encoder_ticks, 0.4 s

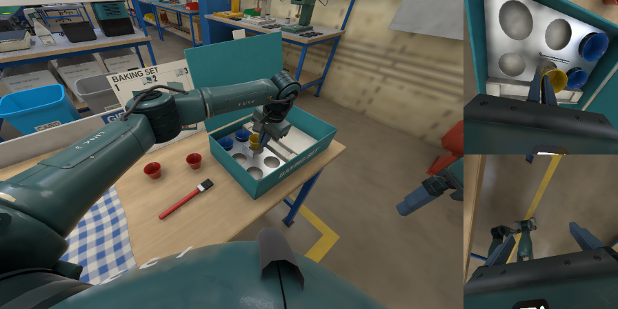R joints 62 81 -46 130 -83 104 -132, 321 -329 204, 1 0 -100, 0 -100 0, 110. L joints 83 2 -85 60 -109 94 18, 559 1 111, 12 13 -98, 63 76 18, 5. Torso joints 375. Base. Head 12 46. Camera 108 16 504, 68 14 -72, 20 -98 0
2754,2970,1520,3528,1101,3235,551,110,2992,2065,1084,2730,812,3114,2253,5,375,0,0,2048,2179,2570

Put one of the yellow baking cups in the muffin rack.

2754,2970,1520,3528,1101,3235,550,110,2968,2064,1069,2720,798,3087,2252,4,375,0,0,2048,2180,2570
